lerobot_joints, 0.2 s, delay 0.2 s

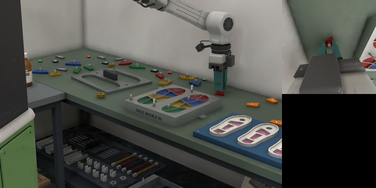R joints 14 62 88 25 -79 -64 68, 842 -346 27, -2 -7 -100, -96 29 0, 22. Torso joints 468. Base. Camera -705 -481 531, 91 25 -33, 27 -96 1
{"j1.pos": 13.5, "j2.pos": 62.2, "j3.pos": 87.7, "j4.pos": 25.2, "j5.pos": -79.5, "j6.pos": -64.4, "j7.pos": 67.5, "grip.pos": 23, "t1.pos": 468.1, "forward.pos": 0.0, "left.pos": 0.0, "turn_left.pos": 0.0}

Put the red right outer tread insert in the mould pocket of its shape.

{"j1.pos": 13.8, "j2.pos": 62.0, "j3.pos": 87.5, "j4.pos": 24.6, "j5.pos": -79.5, "j6.pos": -64.2, "j7.pos": 67.8, "grip.pos": 0, "t1.pos": 468.1, "forward.pos": 0.0, "left.pos": -0.1, "turn_left.pos": 0.0}
